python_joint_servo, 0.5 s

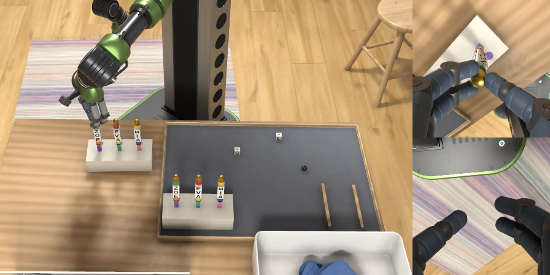R joints -21 -12 37 14 -63 10, 73 -199 641, 0 -1 -100, 100 0 0, 27, tips 0 -23 145, 12 22 147, -12 22 147. L joints 12 35 50 37 -100 69, 636 276 985, -1 1 -100, -18 -98 -1, 4, tips 0 11 145, 12 -10 146, -12 -10 146. Torso joints 819. Base. Camera 1330 1181 2102, -54 -42 -73, -63 78 2
right.servo_j([-0.358, -0.210, 0.639, 0.247, -1.105, 0.167])
right.gripper.move(0.027)
right.move_thumb(0.000, -0.023, 0.145)
right.move_index(0.012, 0.022, 0.147)
right.move_middle(-0.012, 0.022, 0.147)
left.servo_j([0.213, 0.604, 0.878, 0.640, -1.752, 1.210])
left.gripper.move(0.004)
left.move_thumb(0.000, 0.011, 0.145)
left.move_index(0.012, -0.010, 0.146)
left.move_middle(-0.012, -0.010, 0.146)
torso.move(0.819)
base.move(0.000, 0.000, 0.000)

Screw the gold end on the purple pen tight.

right.servo_j([-0.361, -0.212, 0.641, 0.249, -1.105, 0.169])
right.move_thumb(0.000, -0.023, 0.146)
right.move_index(0.012, 0.021, 0.147)
right.move_middle(-0.012, 0.021, 0.147)
left.servo_j([0.179, 0.742, 0.634, 0.445, -1.925, 0.726])
left.gripper.move(0.000)
left.move_thumb(0.000, 0.007, 0.143)
left.move_index(0.012, -0.007, 0.144)
left.move_middle(-0.012, -0.007, 0.145)
